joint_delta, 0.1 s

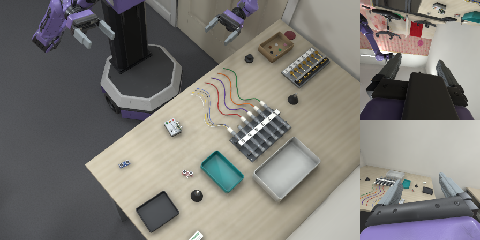R joints -7 53 -118 142 50 82 -29, 414 -398 460, 99 11 -7, 13 -92 36, 94. L joints 120 54 37 109 54 -50 59, 506 85 222, 17 -98 -7, 98 17 2, 94. Torso joints 719. Base. Camera 1270 -754 1580, -35 30 -89, 61 79 3

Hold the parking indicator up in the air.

R499503490495496492503500 L493493503490504496503500 B508500495
